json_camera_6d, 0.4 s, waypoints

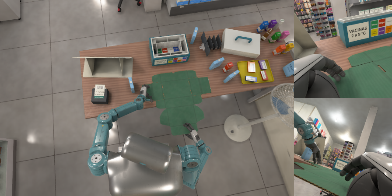R 298 244 1495, -58 -35 73, -10 -87 -49, 60, tips 15 10 124, 21 84 125, 4 84 125. L 21 -48 1561, 49 7 87, 26 94 -22, 69, tips 15 -5 125, 21 -89 125, 4 -89 125. Base. Camera 2278, 0 -30 -96
{"right": {"position": [0.298, 0.244, 1.495], "rotation": [-0.806, 0.358, -0.471, -0.097, -0.865, -0.492], "gripper": 0.060, "thumb": [0.015, 0.010, 0.124], "index": [0.021, 0.084, 0.125], "middle": [0.004, 0.084, 0.125]}, "left": {"position": [0.021, -0.048, 1.561], "rotation": [0.834, -0.329, -0.442, 0.258, 0.942, -0.216], "gripper": 0.069, "thumb": [0.015, -0.005, 0.125], "index": [0.021, -0.089, 0.125], "middle": [0.004, -0.089, 0.125]}, "base": [0.000, 0.000, 0.000]}

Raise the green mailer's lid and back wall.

{"right": {"position": [0.296, 0.231, 1.496], "rotation": [-0.821, 0.235, -0.520, -0.112, -0.960, -0.258], "gripper": 0.060, "thumb": [0.015, 0.010, 0.124], "index": [0.021, 0.085, 0.125], "middle": [0.004, 0.084, 0.125]}, "left": {"position": [0.021, -0.045, 1.570], "rotation": [0.835, -0.329, -0.442, 0.258, 0.942, -0.215], "gripper": 0.070, "thumb": [0.015, -0.004, 0.125], "index": [0.021, -0.089, 0.125], "middle": [0.004, -0.090, 0.125]}, "base": [0.000, 0.000, 0.000]}
